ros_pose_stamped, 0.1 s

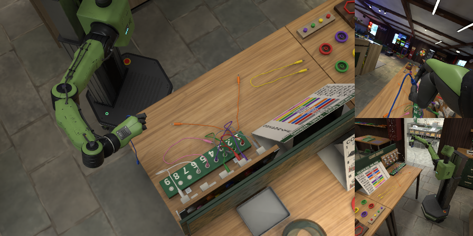R 377 -482 1193, 13 49 -86, 60 65 47, 1, tips 18 36 106, 18 59 109, 7 45 63, -10 43 56. Base. Camera 719 -896 2512, -16 33 -93, 96 29 -6
pose: {position: {x: 0.3767, y: -0.4817, z: 1.1928}, orientation: {x: -0.322, y: -0.909, z: -0.265, w: 0.022}}
gripper: {position: 0.0006}
thumb: {thumb_x: 0.0177, thumb_y: 0.0360, thumb_z: 0.1056}
index: {index_x: 0.0181, index_y: 0.0586, index_z: 0.1087}
middle: {middle_x: 0.0068, middle_y: 0.0446, middle_z: 0.0634}
ring: {ring_x: -0.0100, ring_y: 0.0428, ring_z: 0.0562}
base: {forward: 0.0000, left: 0.0000, turn_left: 0.000}

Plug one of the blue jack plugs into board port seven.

pose: {position: {x: 0.3802, y: -0.4379, z: 1.2239}, orientation: {x: -0.298, y: -0.919, z: -0.258, w: -0.010}}
gripper: {position: 0.0001}
thumb: {thumb_x: 0.0188, thumb_y: 0.0435, thumb_z: 0.1016}
index: {index_x: 0.0201, index_y: 0.0511, index_z: 0.1047}
middle: {middle_x: 0.0068, middle_y: 0.0446, middle_z: 0.0629}
ring: {ring_x: -0.0100, ring_y: 0.0428, ring_z: 0.0557}
